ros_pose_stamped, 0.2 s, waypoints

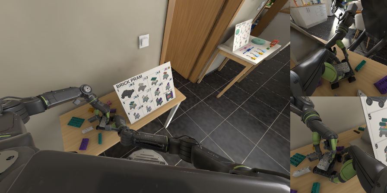R 310 265 791, -1 73 -69, 100 1 0, 53, tips 18 0 124, 16 92 126, 6 44 67, -10 41 59, -21 40 54. L 310 306 816, -53 0 -85, -2 100 1, 15, tips 16 -25 124, 18 -65 125, 7 -45 62, -10 -43 56, -22 -41 51. Base. Camera 95 10 1423, 59 6 -81, 11 -99 0
right_pose: {position: {x: 0.3101, y: 0.2646, z: 0.7910}, orientation: {x: -0.647, y: -0.652, z: -0.278, w: 0.283}}
right_gripper: {position: 0.0532}
right_thumb: {thumb_x: 0.0177, thumb_y: 0.0002, thumb_z: 0.1241}
right_index: {index_x: 0.0158, index_y: 0.0924, index_z: 0.1257}
right_middle: {middle_x: 0.0062, middle_y: 0.0443, middle_z: 0.0668}
right_ring: {ring_x: -0.0101, ring_y: 0.0414, ring_z: 0.0591}
right_little: {little_x: -0.0214, little_y: 0.0404, little_z: 0.0537}
left_pose: {position: {x: 0.3097, y: 0.3061, z: 0.8162}, orientation: {x: 0.011, y: -0.962, z: -0.003, w: 0.274}}
left_gripper: {position: 0.0149}
left_thumb: {thumb_x: 0.0158, thumb_y: -0.0248, thumb_z: 0.1242}
left_index: {index_x: 0.0179, index_y: -0.0648, index_z: 0.1253}
left_middle: {middle_x: 0.0066, middle_y: -0.0446, middle_z: 0.0622}
left_ring: {ring_x: -0.0102, ring_y: -0.0428, ring_z: 0.0563}
left_little: {little_x: -0.0218, little_y: -0.0414, little_z: 0.0508}
base: {forward: 0.0000, left: 0.0000, turn_left: 0.000}

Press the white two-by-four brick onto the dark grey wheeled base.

right_pose: {position: {x: 0.3103, y: 0.2634, z: 0.7874}, orientation: {x: -0.648, y: -0.652, z: -0.275, w: 0.280}}
right_gripper: {position: 0.0376}
right_thumb: {thumb_x: 0.0155, thumb_y: 0.0085, thumb_z: 0.1253}
right_index: {index_x: 0.0155, index_y: 0.0861, index_z: 0.1264}
right_middle: {middle_x: 0.0062, middle_y: 0.0442, middle_z: 0.0652}
right_ring: {ring_x: -0.0103, ring_y: 0.0422, ring_z: 0.0589}
right_little: {little_x: -0.0210, little_y: 0.0404, little_z: 0.0537}
left_pose: {position: {x: 0.3103, y: 0.3059, z: 0.8172}, orientation: {x: 0.010, y: -0.962, z: -0.002, w: 0.274}}
left_gripper: {position: 0.0007}
left_thumb: {thumb_x: 0.0202, thumb_y: -0.0558, thumb_z: 0.1132}
left_index: {index_x: 0.0208, index_y: -0.0359, index_z: 0.1124}
left_middle: {middle_x: 0.0065, middle_y: -0.0448, middle_z: 0.0625}
left_ring: {ring_x: -0.0105, ring_y: -0.0422, ring_z: 0.0561}
left_little: {little_x: -0.0211, little_y: -0.0406, little_z: 0.0513}
base: {forward: 0.0001, left: 0.0001, turn_left: 0.000}
